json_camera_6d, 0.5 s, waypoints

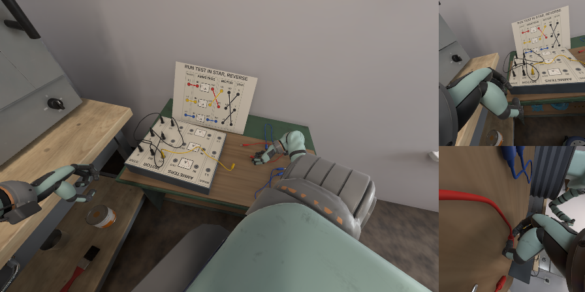R 167 59 734, -70 8 71, -50 64 -58, 2, tips 15 29 89, 15 50 91, 6 37 56. L -304 100 365, 35 48 80, 24 78 -57, 11, tips 14 -22 90, 14 -57 92, 6 -36 62. Base. Head -46 46. Camera 607, 11 -61 -79
{"right": {"position": [0.167, 0.059, 0.734], "rotation": [0.501, 0.761, 0.413, -0.503, 0.644, -0.576], "gripper": 0.002, "thumb": [0.015, 0.029, 0.089], "index": [0.015, 0.050, 0.091], "middle": [0.006, 0.037, 0.056]}, "left": {"position": [-0.304, 0.100, 0.365], "rotation": [0.903, -0.398, -0.162, 0.242, 0.783, -0.574], "gripper": 0.011, "thumb": [0.014, -0.022, 0.090], "index": [0.014, -0.057, 0.092], "middle": [0.006, -0.036, 0.062]}, "base": [0.000, 0.000, 0.000], "head": [-0.810, 0.802]}

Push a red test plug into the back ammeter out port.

{"right": {"position": [0.155, 0.022, 0.683], "rotation": [0.543, 0.794, 0.275, -0.588, 0.593, -0.550], "gripper": 0.000, "thumb": [0.015, 0.035, 0.087], "index": [0.016, 0.041, 0.087], "middle": [0.006, 0.037, 0.053]}, "left": {"position": [-0.303, 0.099, 0.366], "rotation": [0.903, -0.398, -0.161, 0.242, 0.782, -0.575], "gripper": 0.011, "thumb": [0.014, -0.022, 0.090], "index": [0.014, -0.056, 0.091], "middle": [0.006, -0.037, 0.063]}, "base": [0.000, 0.000, 0.000], "head": [-0.808, 0.801]}
